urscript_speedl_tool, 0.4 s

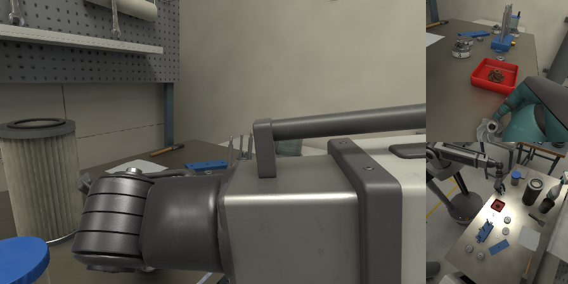R -88 295 351, -38 87 32, 65 0 76, 17, tips 16 18 122, 15 68 123, 7 32 74, -8 28 67, -17 30 58. Base. Camera 319, 1 26 96, 100 -4 0

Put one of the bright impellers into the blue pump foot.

speedl(in_tool([0.084, 0.153, -0.081, 0.06, 0.00, -0.08]), a=5)
rq_move(249)
set_thumb([0.001, -0.007, 0.001])
set_index([-0.002, 0.008, 0.001])
set_middle([0.000, 0.003, -0.001])
set_ring([0.000, 0.003, -0.002])
set_little([0.000, 0.000, 0.000])
set_base([0.000, 0.000, 0.000])
